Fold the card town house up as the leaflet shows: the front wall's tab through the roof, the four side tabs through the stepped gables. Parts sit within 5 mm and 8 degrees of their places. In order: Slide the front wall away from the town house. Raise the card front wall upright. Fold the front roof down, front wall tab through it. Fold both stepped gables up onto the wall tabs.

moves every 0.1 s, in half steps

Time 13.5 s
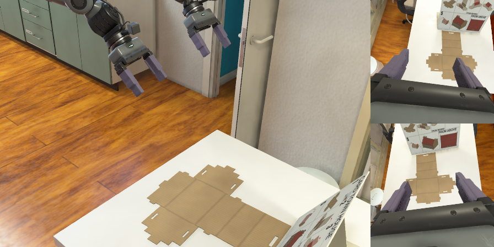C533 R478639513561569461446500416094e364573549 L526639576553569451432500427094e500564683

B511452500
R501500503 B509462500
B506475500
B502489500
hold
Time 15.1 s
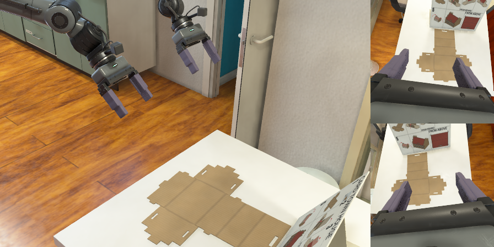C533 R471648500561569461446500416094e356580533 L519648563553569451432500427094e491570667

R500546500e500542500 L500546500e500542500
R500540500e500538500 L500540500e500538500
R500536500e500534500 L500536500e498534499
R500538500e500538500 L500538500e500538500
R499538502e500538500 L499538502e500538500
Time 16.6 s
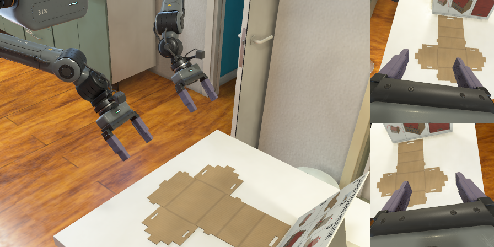C533 R471682500561569461446500416094e356613533 L519682563553569451432500427094e491604667

R500546500e500544500 L500546500e500546500
R500546500e500546500 L500546500e500546500
R500544500e500544500 L500544500e500544500
R500540500e500542500 L500540500e500542500
R500542500e500544500 L500544500e500544500
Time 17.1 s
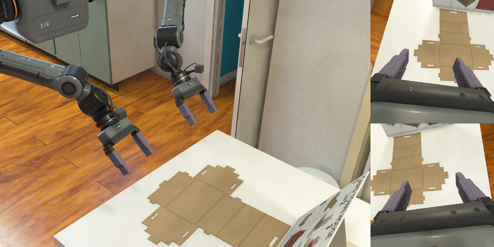C533 R471693500561569461446500416094e356626533 L519693563553569451432500427094e491617667

R500544500e500544500 L500544500e500544500
R500546500e500544500 L500544500e500544500
R500542500e500542500 L500542500e500542500
R500542500e500542500 L500542500e500542500
R500542500e500542500 L500542500e500542500
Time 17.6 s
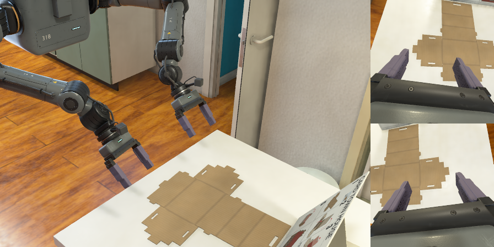C533 R471705500561569461446500416094e356638533 L519705563553569451432500427094e491629667

R500540500e500542500 L500540500e500540500
R500538500e500540500 L500538500e500540500
R500542500e500542500 L500540500e500542500
R500542500e500542500 L500542500e500542500
R500536500e500540500 L500536500e500538500
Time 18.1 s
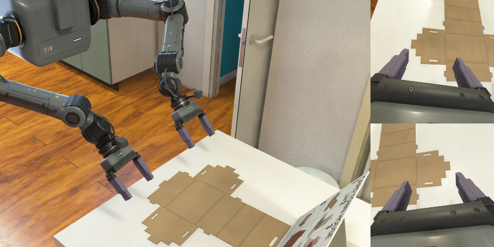C533 R471718500561569461446500416094e356649533 L519718563553569451432500427094e491640667

R500526500e498534499 L500528500e499534502
R500520500e498524499 L500520500e501526503
R500514500e500514500 L500512500
hold
hold
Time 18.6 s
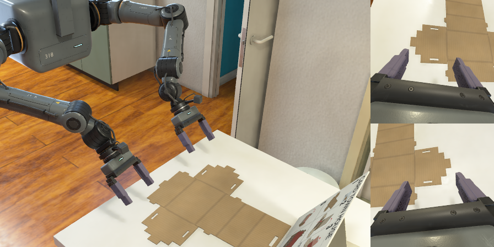C533 R471721500561569461446500416094e355655533 L519721563553569451432500427094e492646667

L500502500
hold
L500502500
R500504500500500500462 L498504499500500500462
R503522504 L496522498
R505544507 L496544498
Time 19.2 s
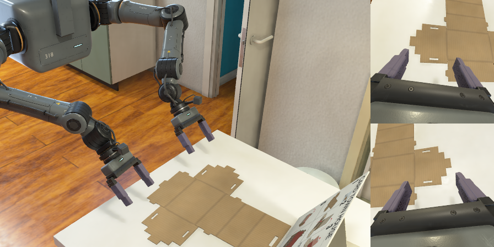C533 R471723500561569461446500416094e356656533 L519723562553569451432500427094e491647666

R506554510 L494556499
R507554508 L494556499
R507552508 L493552496500498500500
R506548510500498500500 L494548495
R505540507 L495542493
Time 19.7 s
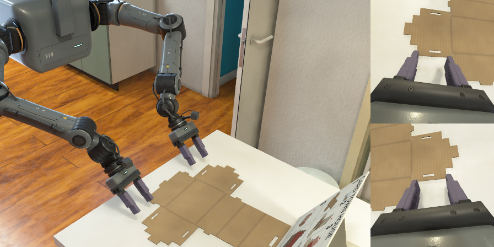C533 R473738503561569461446500416056e360663534 L517738562553569451432500426056e490655663

R506530505 L496532494
R504522505 L496520495
R503512504 L496512498
R499506502 L500506500
hold
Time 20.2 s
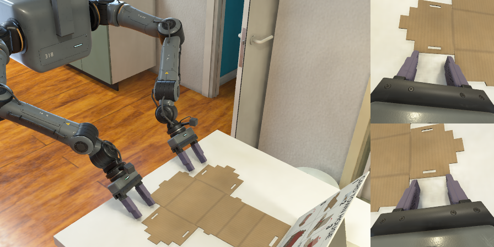C533 R474742504561569461446500416056e361666535 L516742561553569451432500426056e488658662

hold
R504504509 L493504492
R510502516 L488502485
R510502516 L489502486
hold
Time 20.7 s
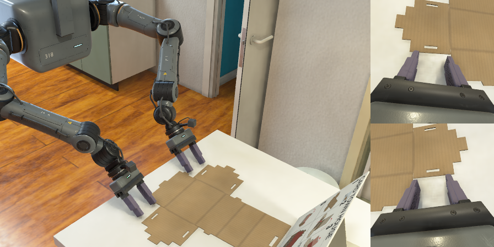C533 R475742505561569461446500416055e362666535 L515742559553569451432500426055e487659660

hold
R493502514500500500500 L488502505500502500500
R479502528500502500500 L477502518e508490511
R463502542 L461502532500504500500
R453502552503502499500 L452502541
